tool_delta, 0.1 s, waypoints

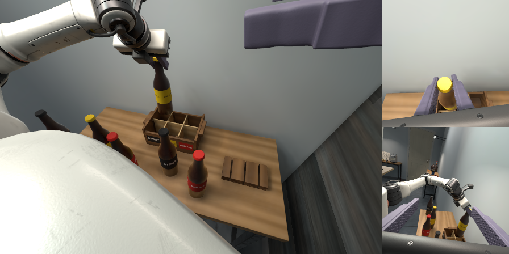R 82 26 190, -86 23 46, 45 -9 89, 128. L -105 238 518, 11 71 70, 99 0 -15, 30. Base. Camera 1359, 0 73 69, 100 0 0

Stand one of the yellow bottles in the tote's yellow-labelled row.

R500500500499500500500 L498546512489500511470 B500500500
